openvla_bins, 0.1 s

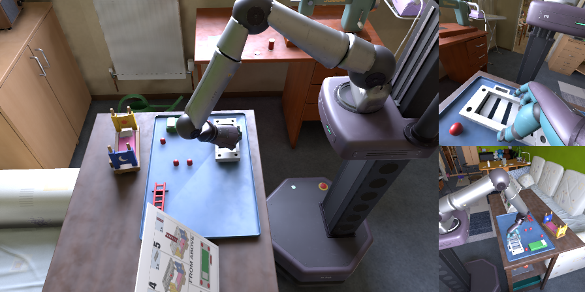R 27 -27 1116, 1 24 97, 100 -4 0, 54, tips 15 -1 125, 15 92 126, 6 43 70, -10 40 62, -21 39 57. Base. Camera 872, -1 -63 -77

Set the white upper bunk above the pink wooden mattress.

125 120 118 129 123 123 103 128 128 128 128 128 128 128 128 127 128 128 127 128 128 128 128 128 128
